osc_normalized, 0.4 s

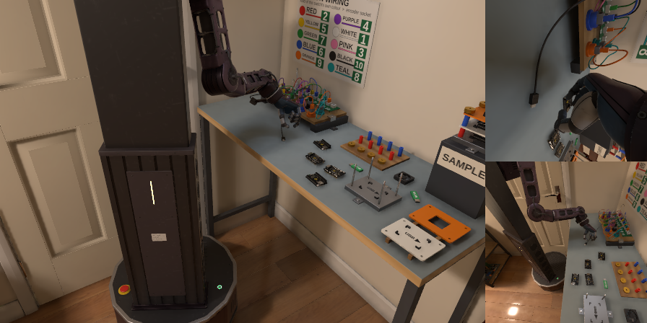R 116 -459 851, -65 -22 -73, 52 -82 -22, 12, tips 14 22 91, 14 57 92, 5 36 62, -8 34 55, -18 33 50. Base. Camera -1058 -228 1446, 85 -4 -53, -4 -100 1

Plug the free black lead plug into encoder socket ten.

[0.001, 0.112, -0.050, -0.307, 0.081, -0.451, 0.70, 0.000, 0.000, 0.000, 0.000, 0.000, 0.000, 0.000, 0.000, 0.000, 0.000, 0.000, 0.000, 0.000, 0.000, 0.000, 0.000, 0.000, 0.000]
